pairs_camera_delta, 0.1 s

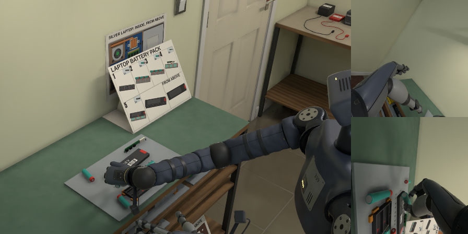R -197 218 1547, 2 14 99, -99 -11 4, 4, tips 15 34 124, 16 61 125, 7 45 63, -10 42 56, -22 42 51. L -37 250 1069, -59 -33 74, 79 -7 61, 96, tips 15 12 123, 21 -106 124, 4 -106 125, -13 -107 122, -28 -104 102. Camera 1113, 7 -83 -55

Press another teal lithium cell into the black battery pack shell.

R: position x=+13 y=+1 z=+1 rotation rx=-3.6 ry=+6.8 rz=+4.8 grip=-4 thumb thumb_x=+1 thumb_y=+15 thumb_z=-5 index index_x=+2 index_y=-15 index_z=-6 middle middle_x=+0 middle_y=+0 middle_z=+1 ring ring_x=+0 ring_y=+0 ring_z=+0 little little_x=+0 little_y=+0 little_z=+0 | L: position x=+0 y=+0 z=+0
